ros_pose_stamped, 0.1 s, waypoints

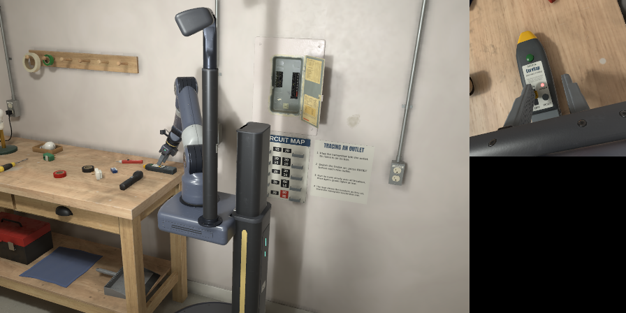R 491 -400 48, 51 2 -86, 3 -100 0, 41. Base. Camera -623 1326 806, 35 -87 -34, -92 -38 2
pose: {position: {x: 0.4911, y: -0.4001, z: 0.0477}, orientation: {x: -0.965, y: -0.015, z: -0.263, w: 0.005}}
gripper: {position: 0.0406}
base: {forward: 0.0000, left: 0.0000, turn_left: 0.000}

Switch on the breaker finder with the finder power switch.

pose: {position: {x: 0.4920, y: -0.3996, z: 0.0530}, orientation: {x: -0.964, y: -0.012, z: -0.264, w: 0.003}}
base: {forward: 0.0001, left: -0.0002, turn_left: 0.000}
